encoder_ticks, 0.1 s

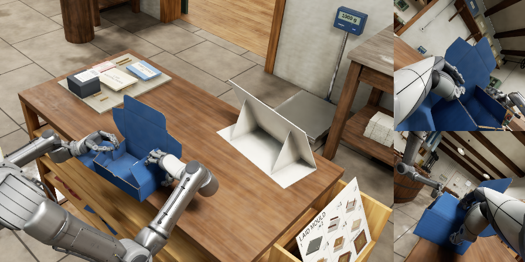R joints 28 23 -1 90 101 -91 -64, 596 -136 101, -4 64 -77, -4 77 64, 76, tips 11 4 134, 25 95 135, 6 98 135, -11 99 131. L joints -1 14 -5 106 108 -33 -12, 573 97 91, 20 -98 3, -92 -20 -35, 6, tips 18 -44 133, 25 -66 135, 7 -66 135, -10 -70 132. Torso joints 795. Base. Camera -127 -976 1189, 58 52 -63, 70 -72 5
2363,2313,2042,3068,3199,1017,1324,76,11,4,134,25,95,135,6,98,135,-11,99,131,2040,2202,1986,3251,3278,1672,1915,6,18,-44,133,25,-66,135,7,-66,135,-10,-70,132,795,0,0,2048

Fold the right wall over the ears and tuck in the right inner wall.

2369,2312,1985,3110,3119,1040,1366,48,12,25,133,24,83,136,6,90,135,-11,94,131,2037,2195,1990,3243,3284,1666,1905,14,16,-36,134,24,-66,135,7,-66,135,-11,-67,132,794,0,0,2048
